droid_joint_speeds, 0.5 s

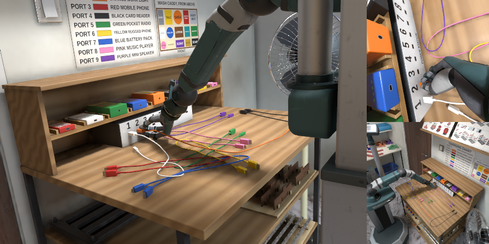R joints -84 72 67 -7 139, 132 791 828, -30 94 -20, 52 -1 -85, 0, tips 15 40 123, 24 52 125, 6 57 126. Torso joints 645. Base. Camera -622 10 1117, 75 61 -25, 61 -79 -8

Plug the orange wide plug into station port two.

[0.00, 0.04, -0.08, 0.05, 0.00, 1.00, -0.001, -0.009, 0.005, 0.000, 0.000, 0.000, 0.001, 0.001, -0.001, 0.000, 0.000, 0.000, 0.000]
